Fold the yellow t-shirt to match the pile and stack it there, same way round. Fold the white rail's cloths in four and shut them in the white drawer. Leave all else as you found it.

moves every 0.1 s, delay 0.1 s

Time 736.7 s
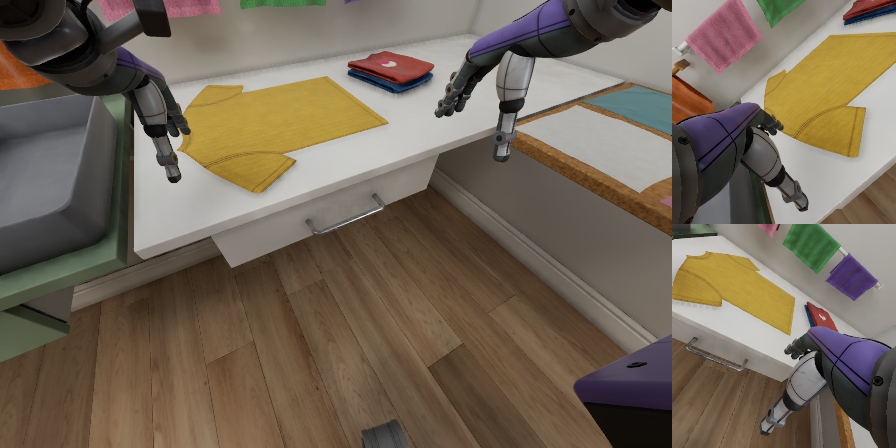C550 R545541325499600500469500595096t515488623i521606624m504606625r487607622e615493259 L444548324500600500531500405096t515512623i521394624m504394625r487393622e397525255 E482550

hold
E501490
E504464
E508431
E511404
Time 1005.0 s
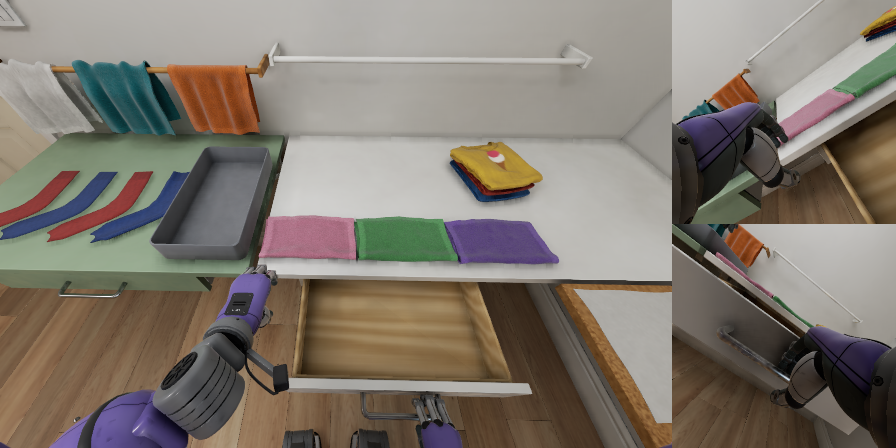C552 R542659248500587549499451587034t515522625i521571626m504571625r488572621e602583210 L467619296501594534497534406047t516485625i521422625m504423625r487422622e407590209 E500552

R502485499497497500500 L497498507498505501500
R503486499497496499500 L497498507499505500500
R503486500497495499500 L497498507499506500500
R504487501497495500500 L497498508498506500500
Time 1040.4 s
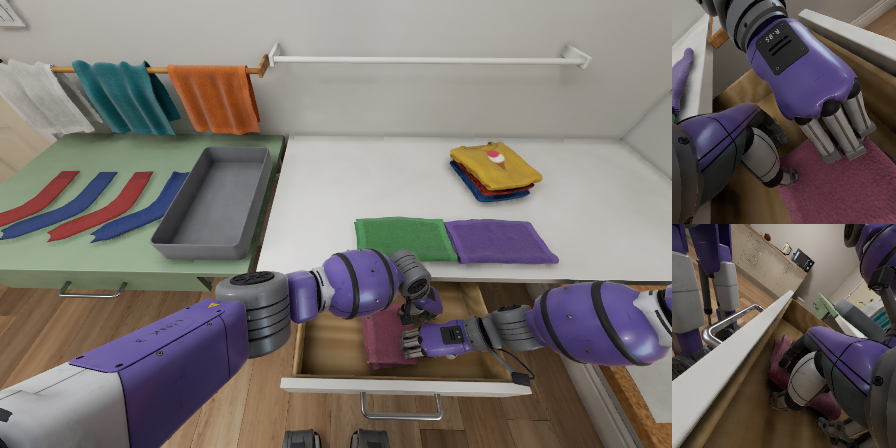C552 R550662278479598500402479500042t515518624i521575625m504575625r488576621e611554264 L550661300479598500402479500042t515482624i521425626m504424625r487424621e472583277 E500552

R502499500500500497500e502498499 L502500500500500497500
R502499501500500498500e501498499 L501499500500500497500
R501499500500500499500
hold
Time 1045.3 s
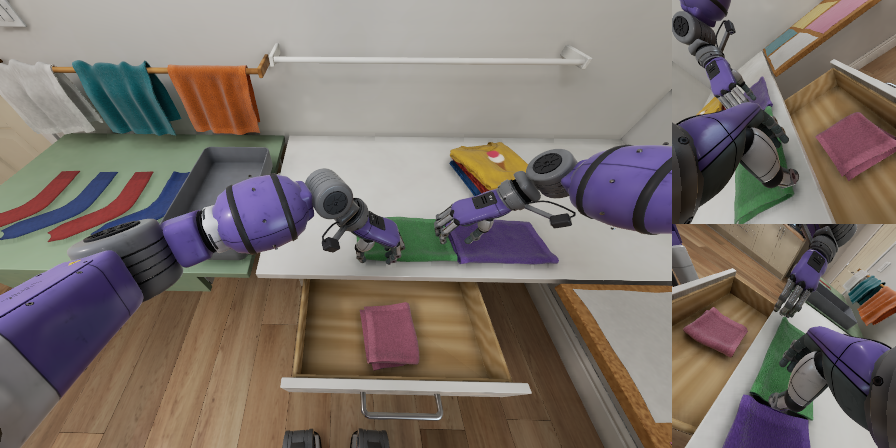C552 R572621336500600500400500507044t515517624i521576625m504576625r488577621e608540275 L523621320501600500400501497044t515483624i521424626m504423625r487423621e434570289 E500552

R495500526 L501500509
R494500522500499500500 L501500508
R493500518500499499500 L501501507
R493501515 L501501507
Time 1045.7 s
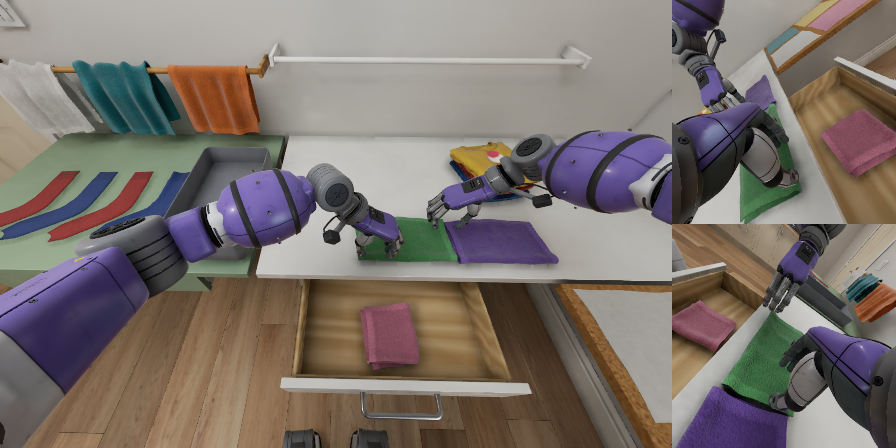C552 R570621346499600499400499506044t515517624i521576625m504576625r488577621e599543284 L524621324501600500400501497044t515483624i521424626m504423625r487423621e436570290 E500552

R492501511501499500500 L501501508
R491500508500498500500 L501500507
R490500505 L502500506
R488501503 L504501505
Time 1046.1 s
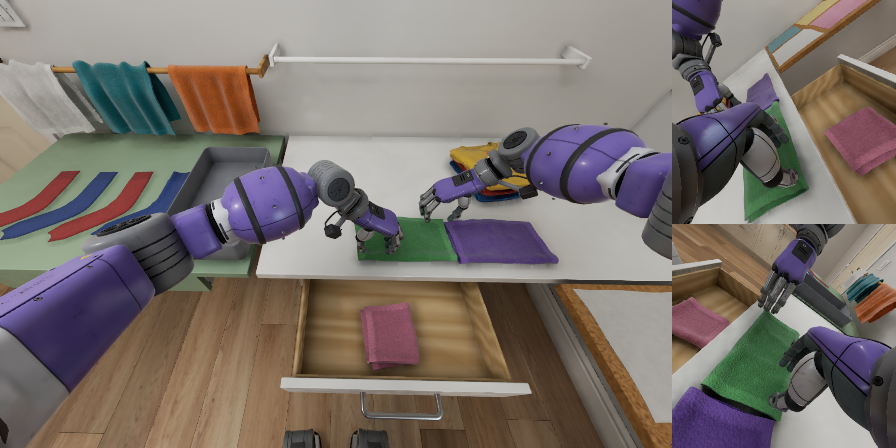C552 R566621351500600499400500504044t515517624i521576625m504576625r488577621e593544287 L524621327501600500400501497044t515483624i521424626m504423625r487423621e438569291 E500552

R487503502 L507503505
R486504502501499500500e494498505 L510503504500501500500
R484505502e492499506 L512504503e513497505
R484504503500499500500e492501505 L513505503500501501500e513495506
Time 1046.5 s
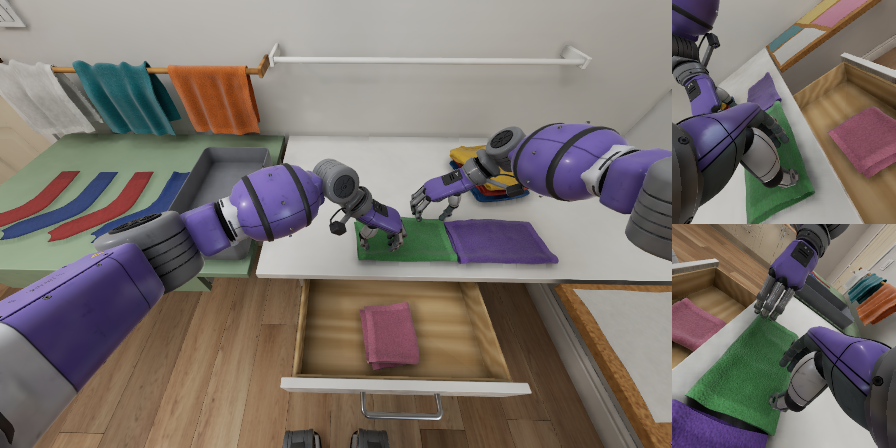C552 R560622352500600500400500503044t515517624i521576625m504576625r488577621e591544289 L528623329501600500400501498044t515483624i521424626m504423625r487423621e442569292 E500552

R483505503 L514505502
R484505503 L514505502500501500500
R484505503 L514504502
R483506502500499500500 L514505501
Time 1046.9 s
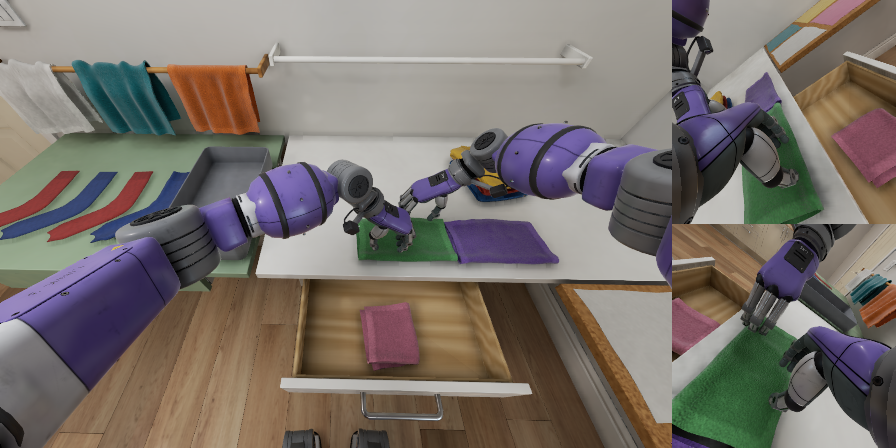C552 R553624353500600500400500502044t515517624i521576625m504576625r488577621e587545291 L534624330500600499400500499044t515483624i521424626m504423625r487423621e449568293 E500552

R484505502 L514505501
R484505502 L513504501
R486505502 L512504501500501500500
R487504501500499500500 L511504501
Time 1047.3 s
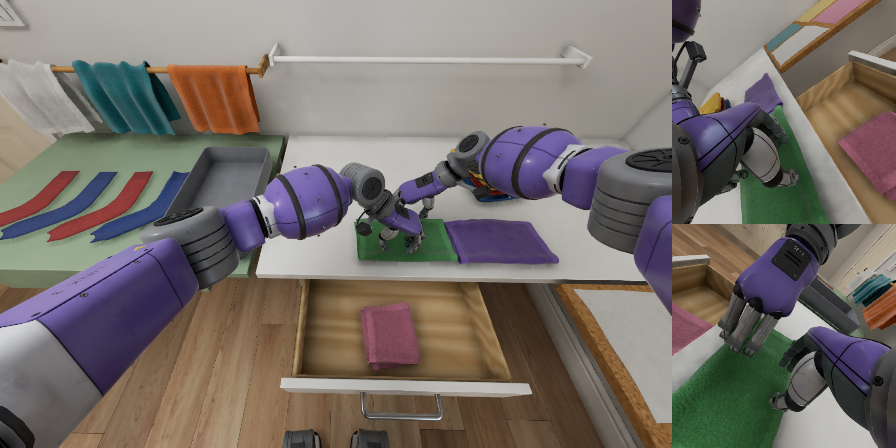C552 R547626354500600500400500501044t515517624i521576625m504576625r488577621e583547293 L539626330500600499400500499044t515483624i521424626m504423625r487423621e455568293 E500552

R492502501 L507502500
hold
hold
hold
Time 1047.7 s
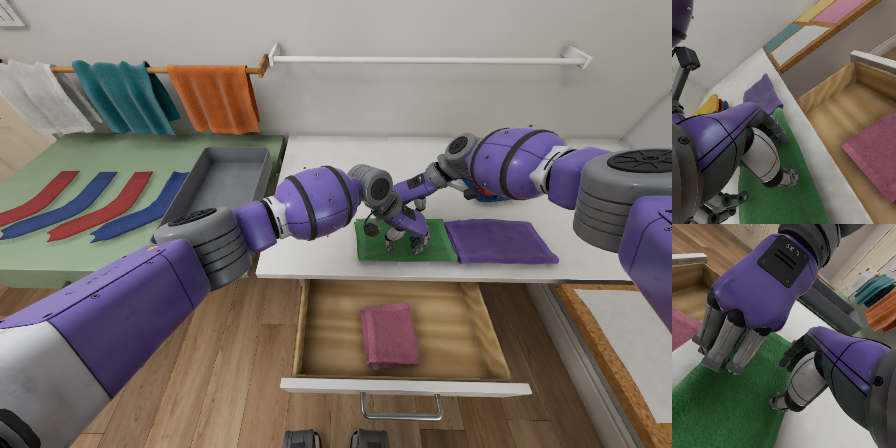C552 R544627354500600500400500500044t515517624i521576625m504576625r488577621e582547294 L542627330500600499400500500044t515483624i521424626m504423625r487423621e457568293 E500552

hold
R501502500 L500502501
R500504500500500501500 L500504502
R500505500 L500505502
R500506500500500501500 L500506503
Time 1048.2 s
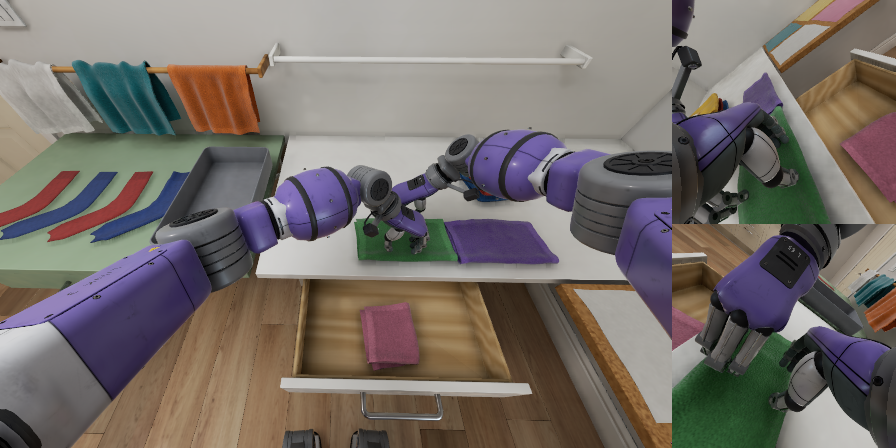C552 R544628354499600500400499500044t515517624i521576625m504576625r488577621e581548293 L542628331500600499400500500044t515483624i521424626m504423625r487423621e458569292 E500552

R500507500500500501500 L500506503
R500507500500500501500 L501506502
R500505500 L501505502
R500504500500500501500 L500504502
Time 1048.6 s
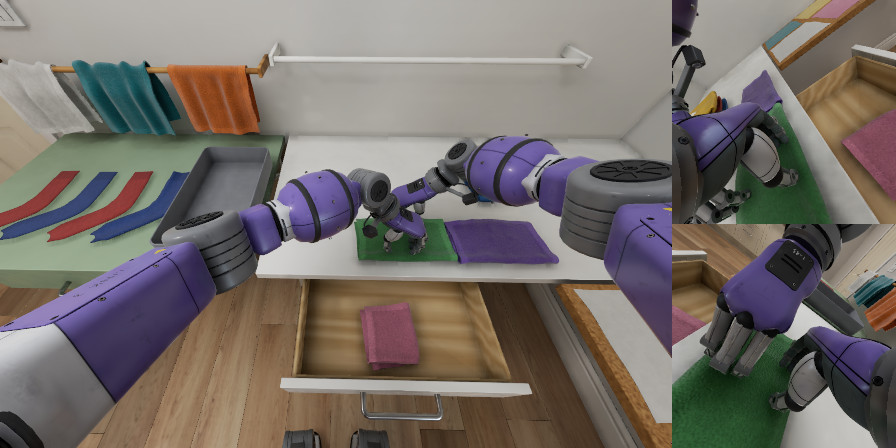C552 R544631354498600500400498500044t515517624i521576625m504576625r488577621e579551293 L542631332500600499400500500044t515483624i521424626m504423625r487423621e460569292 E500552

hold
L500501501
L500501500
R500500500
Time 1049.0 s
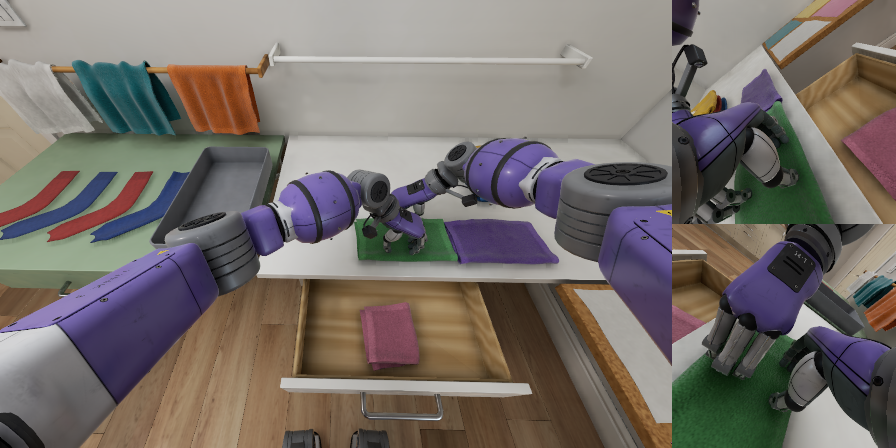C552 R544631354497600500400497500044t515517624i521576625m504576625r488577621e579551293 L542632332500600499400500500044t515483624i521424626m504423625r487423621e461569292 E500552

hold
R500503500 L500502500
R500505500 L500504500
R500506500 L500505500
R500506500 L500505500
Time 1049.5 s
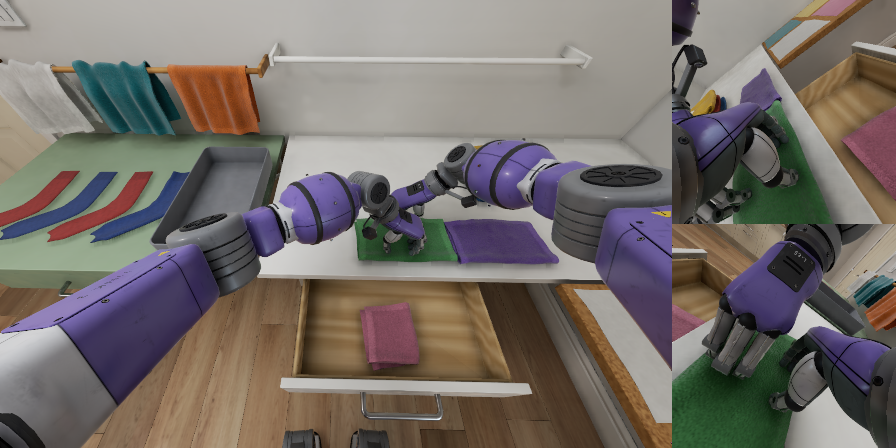C552 R544633354497600500400497500044t515517624i521576625m504576625r488577621e578553294 L542633332500600499400500500044t515483624i521424626m504423625r487423621e461570291 E500552

Rt499500500 L500505500
hold
hold
Rm500501500 L500504500t501500500i500499499
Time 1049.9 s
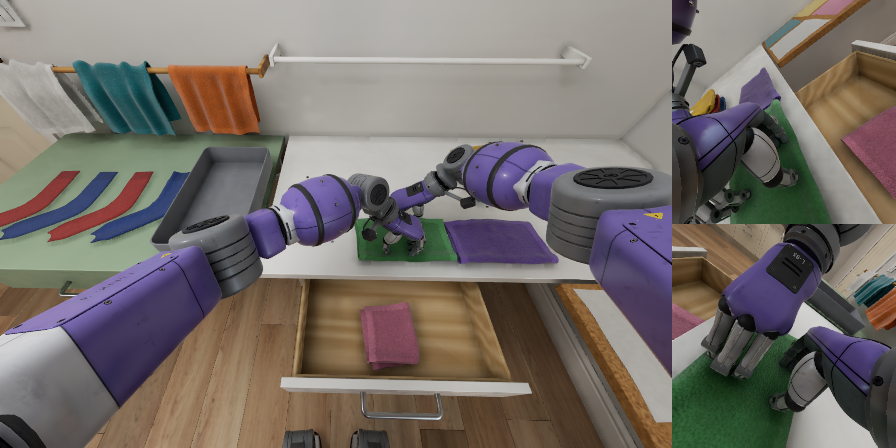C552 R544633355497600500400497500044t515517624i521576625m504576625r488577621e577553294 L542634333501600500400501500044t515483624i521425625m504424625r487423621e462570291 E500552

hold
L499503500
Lt501499500i500498500
hold
L500503500i500499501
hold
Rt499500501m500501501
Lt501499501
Rt499502500i500497500m500498500r500497500 Lt500497500i500502500m500502500r500503500
Rt499506500i500495500m500495500r500495500 Lt500495500i500505500m500504500r500505500
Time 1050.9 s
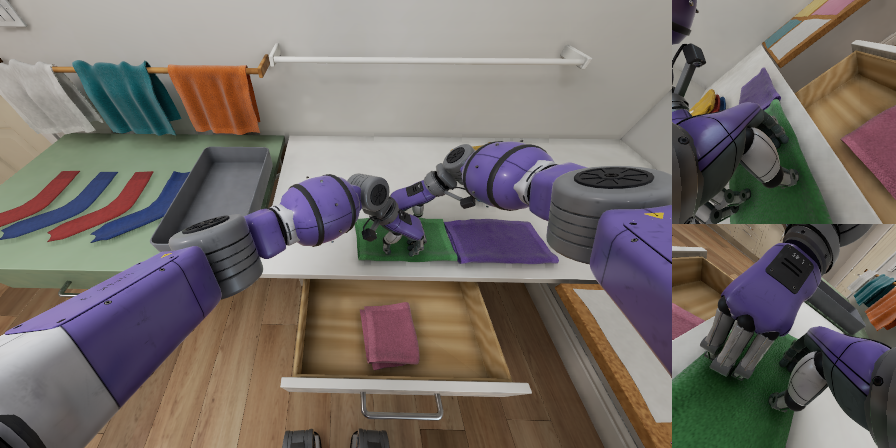C552 R544633355498600500400498500043t515517625i521576625m504576625r488577621e577553294 L542634333501600500400501500044t515483625i521424625m504424625r487423621e462570291 E500552

Ri500495500m500495500 Lt500494500m500504500
Rt500505500i500495500m500495500r500495500 Li500505500m500504500r500505500
R500503499t500506500i500495500m500495500r500495500 Lt500495500i500505500m500504501r500505500
Rt500506500i500495500m500495500r500495500 Lt500495500i500505500m500504501r500505500
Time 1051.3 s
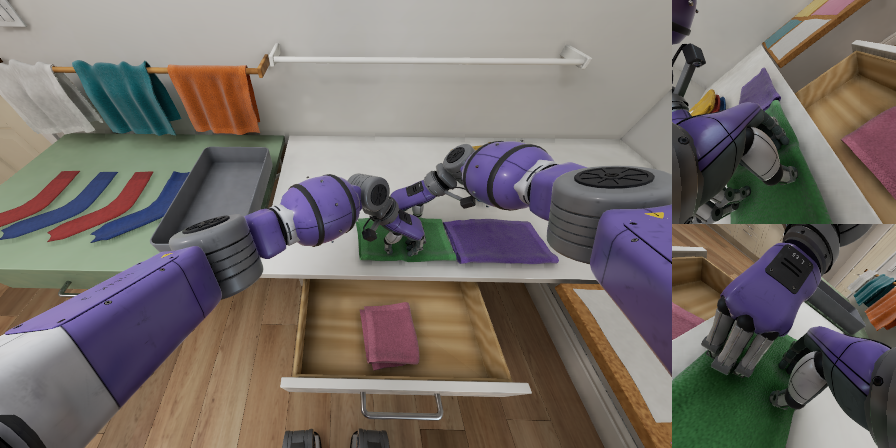C552 R544633355498600500400498500033t515521625i521570626m504570625r488570621e577553294 L542633333501600500400501500033t515478625i521430625m504429625r487430621e462570291 E500552

Rt500506500i500494500m500495500r500495500 Lt500495500i500505500m500505500r500505500
Rt500506500i500494500m500495500r500495500 Lt500495500i500505500m500505500r500505500
R500504500500500500500t500507499i500494500m500495500r500495500 Lt500494500i500505500m500505500r500505500
Rt500507499i500494500m500495500r500495500 Lt500494500i500506500m500505500r500505500
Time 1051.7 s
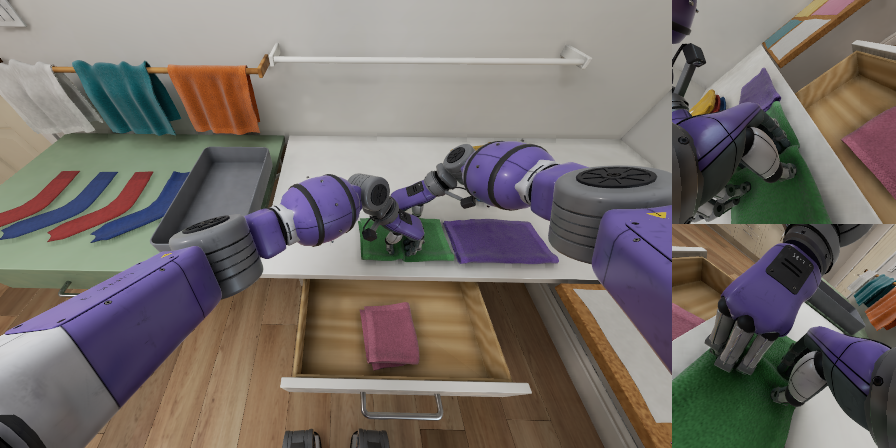C552 R544633355498600500400498500022t515527625i521564626m504564625r488564621e578553294 L542633333501600500400501500024t515473625i521435626m504434625r487436621e462570291 E500552

Rt500506500i500494500m500495500r500495500 L499504500t501494500i500506500m500505500r500505500
Ri500493500m500495500r500495500 Lt501494500i500506500m500505500r500505500
Rt499505500i500492499m500495500r500495500 Lt501493499i500507499m500505500r500505500
R500504499t499507499i500491499m500495500r500495500 Lt500492499i500507499m500505500r500505500
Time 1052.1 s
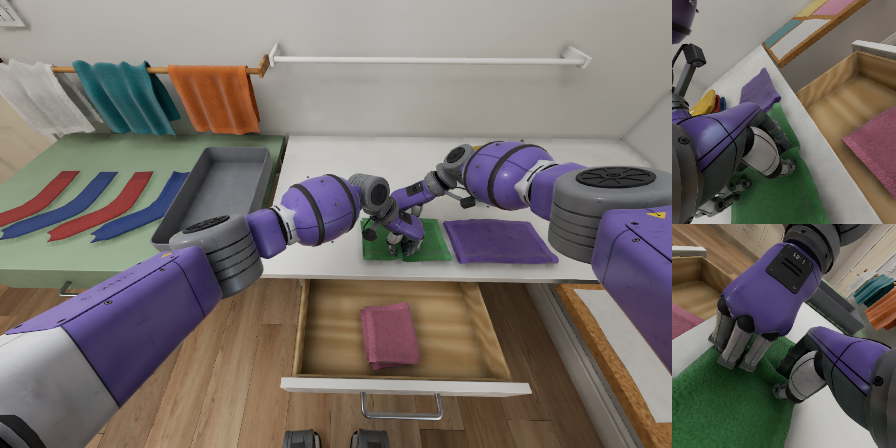C552 R544633355498600500400498501013t516531625i521559627m504558625r488558622e578553294 L542633333501600500400501500014t515469625i521440626m504439625r487441622e462570291 E500552

Rt499504499i500491499m500494500r500495500 Lt500496499i500507499m500506500r500506500
Rm500494500r500495500 Li500502499m500506499r500506500
Ri499497498m500494499r500495500 L498504500m500506499r501507499
R501503500m500493499r500495500 Lm500506499r501507499
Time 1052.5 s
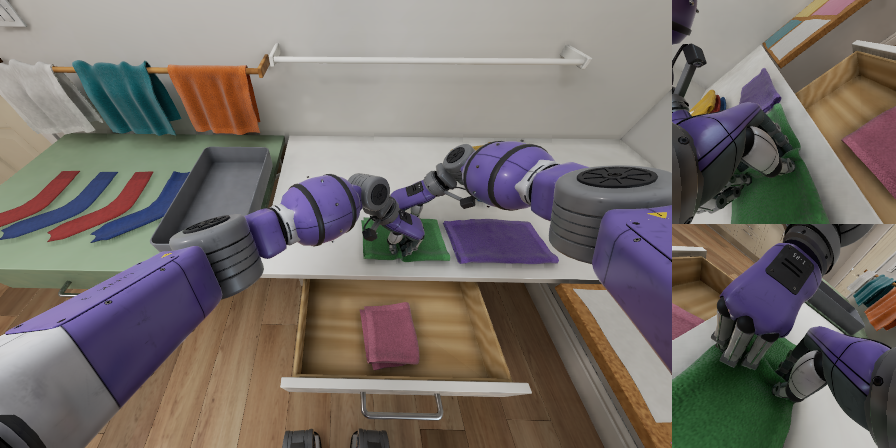C552 R543633355497600500400497500008t515530625i522553626m504553626r488551622e578553294 L542633333501600500400501500010t514469625i521442626m504444626r487447623e462570291 E500552

Rt500511497i499492497m500497498r500496500 Lm500506500
R502504500t502527491i498483493m501493496 Lt502489497i500504498m501503498r500502499
Rt504540482i497476488m501489493 Lt503474491i499512496m501507496
Rt505543478i499475487m501488493 Lt506461483i499519492m501511494
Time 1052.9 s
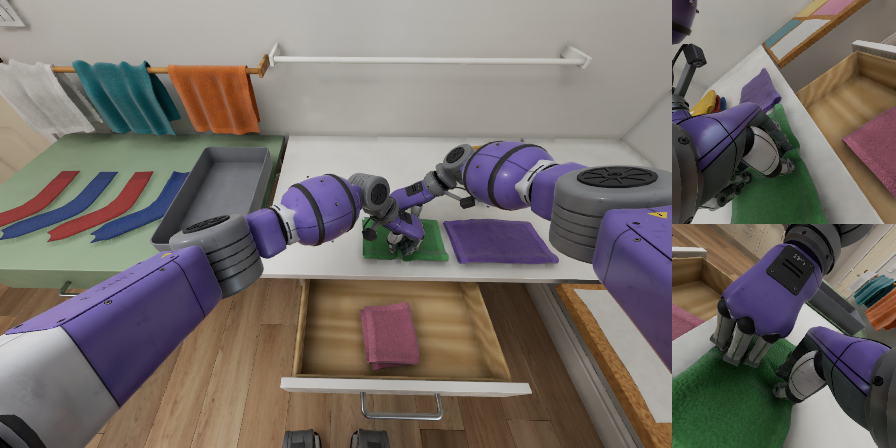C552 R544633354497600500400497500003t516532625i518550625m504550625r487547622e578553294 L542633333501600500400501500008t514467625i521443625m504446626r487448623e462570291 E500552

Rt505541479 Lt507460479i498522490m501512493r501503499
Rm501489494 Lm501513493
Rt503540479 Lt507461479i495519491
Ri497474486
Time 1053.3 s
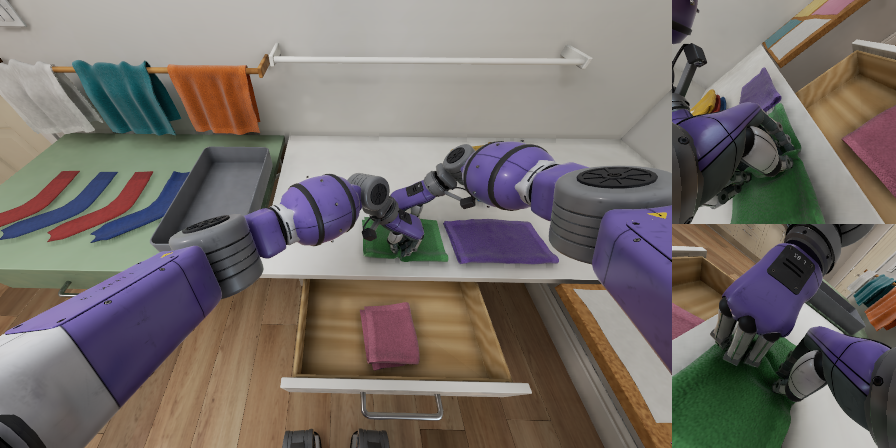C552 R544633354497600500400497501002t517534625i521551626m506551625r488547622e578553294 L542633333501600500400501500002t513463624i523446625m503446626r487448623e462570291 E500552

Rt503540479 L499504499i497521490r500504499
R501504499 Lm503514494
hold
Lt509461480
L499505500i499522489r501504499
hold
R501505500 L499504500
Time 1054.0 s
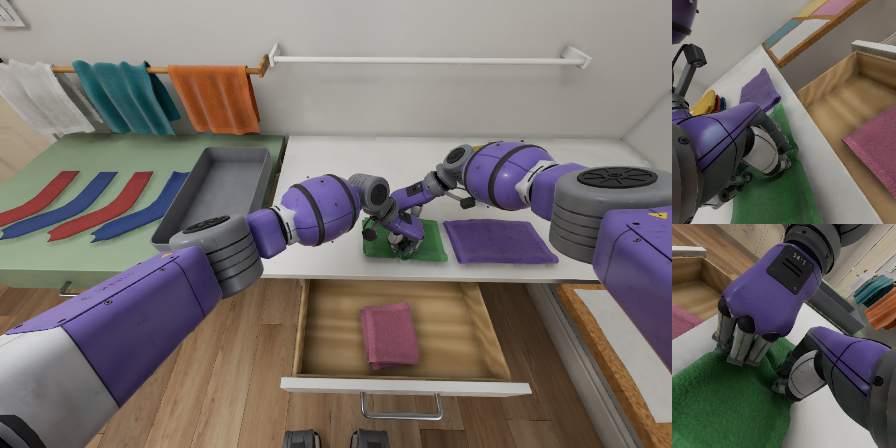C552 R544633355497600500400497501002t518534625i522551626m507551625r488547622e578553294 L542633333501600500400501500002t512463624i521445625m501447626r487450623e462570291 E500552

hold
R501504499 Lt508460479m504514493
hold
L499504499r502508496
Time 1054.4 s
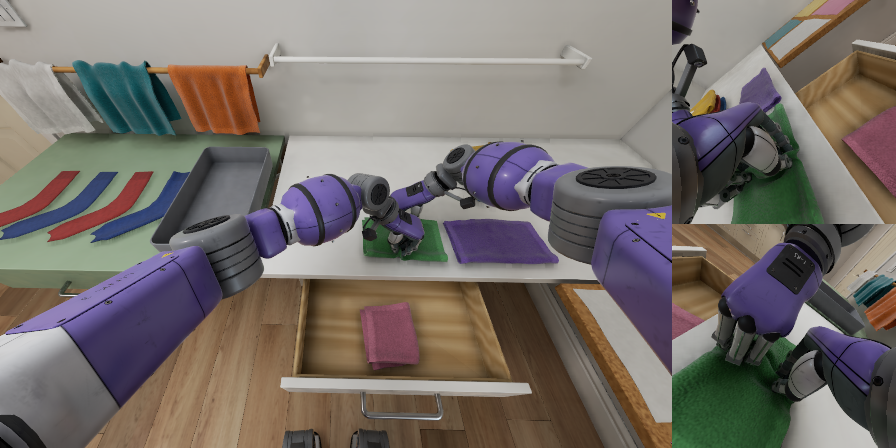C552 R544633355497600500400497501002t518534625i522551626m507551625r488547622e578553294 L542633333501600500400501500002t513463624i522445625m505446626r487450623e462570291 E500552

hold
hold
R501503500
hold
R501504500
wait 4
R501499499 L499500498
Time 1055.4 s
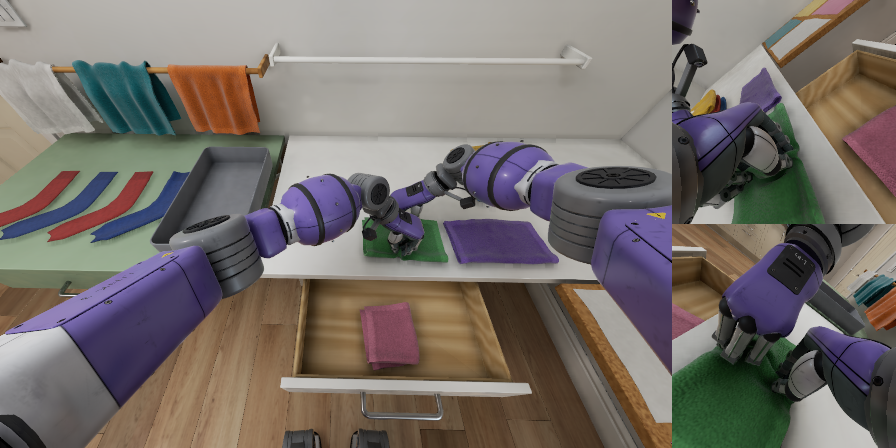C552 R544633354497600500400497501002t518534625i522551626m507551625r488547622e578553294 L542633333501600500400501500002t513463624i522445625m506446626r487451623e462570291 E500552

R500495499 L499495498
R501491500500500499500 L499492499
R501489501 L499490499
R500488501 L500488499t507461479
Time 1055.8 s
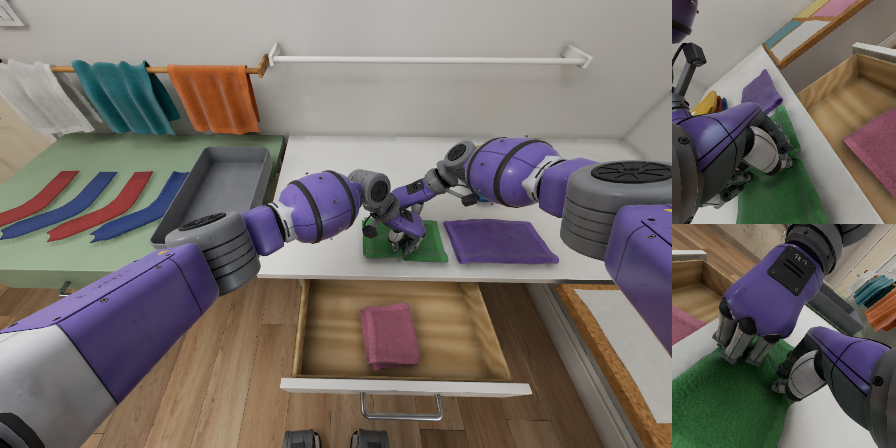C552 R544630354498600500400498500002t518534625i522551626m507551625r488547622e581550293 L542630332500600500400500500002t513463624i522445625m506446626r487451623e460569292 E500552

R500487501500500499500 L500488499
R501485501 L500487499
R501485500500500499500 L499486499
R500485501 L500485500
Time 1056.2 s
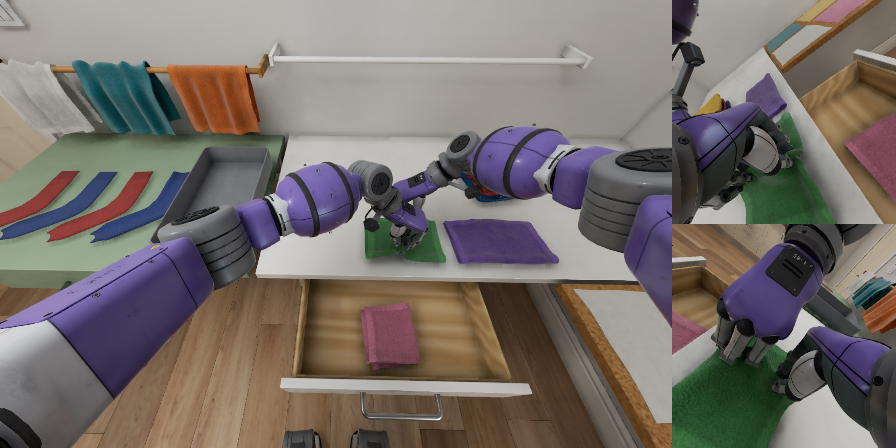C552 R543623354499600500400499500002t518534625i522551626m507551625r488547622e584545293 L542623332500600500400500500002t513463624i522445625m506446626r488452622e458567293 E500552

R501485501500500499500 L500485500500500501500
R500483501 L499484499
R500481500 L499482499
R500479500 L499480499
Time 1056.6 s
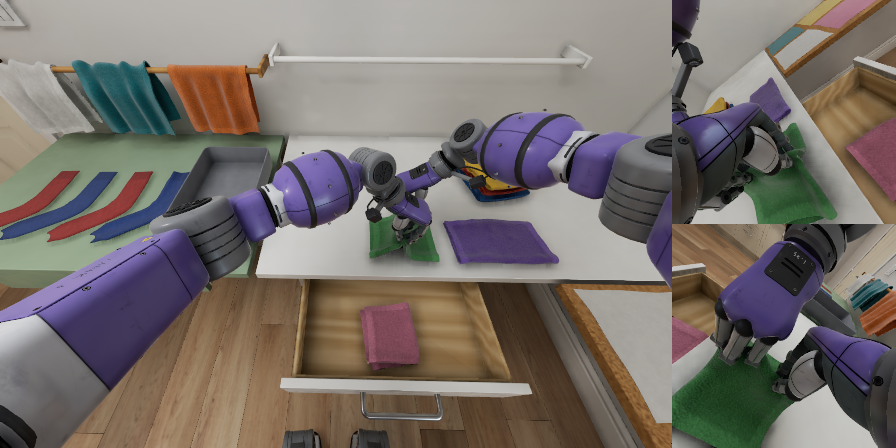C552 R543617354500600500400500500002t518534625i522551626m507551625r488547622e586541293 L542617332499600500400499501002t513463624i522445625m506446626r488452622e457564295 E500552

R500479500 L499480498
R499480499 L499481498
R499481499 L498482498e493490505
R499484498 L497485497
